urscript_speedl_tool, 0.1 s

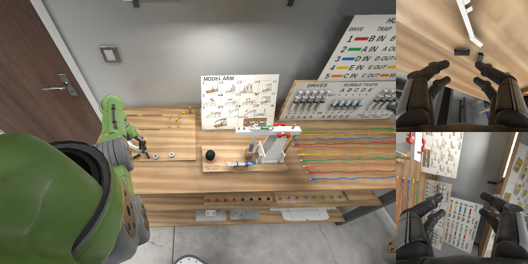R 538 277 384, -26 34 90, -22 -93 29, 70, tips 18 -43 146, 18 43 146, -18 43 147, -18 -44 146. L -301 701 485, 16 96 -21, 82 -1 57, 48, tips 18 32 147, 18 -32 147, -18 -31 147, -18 32 147. Base. Head 29 49. Camera 776, 0 75 66, 100 0 0

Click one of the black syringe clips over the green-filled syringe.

speedl(in_tool([0.000, 0.000, 0.000, 0.00, 0.00, 0.00]), a=5) # right
rq_move(114) # right
set_thumb([0.000, 0.000, 0.000]) # right
set_index([0.000, 0.000, 0.000]) # right
set_middle([0.000, 0.000, 0.000]) # right
set_ring([0.000, 0.000, 0.000]) # right
speedl(in_tool([0.007, 0.001, -0.003, 0.01, -0.01, -0.05]), a=5) # left
rq_move(159) # left
set_thumb([0.000, 0.000, 0.000]) # left
set_index([0.000, 0.000, 0.000]) # left
set_middle([0.000, 0.000, 0.000]) # left
set_ring([0.000, 0.000, 0.000]) # left
set_base([0.000, 0.000, 0.00])
set_head([0.00, 0.00])
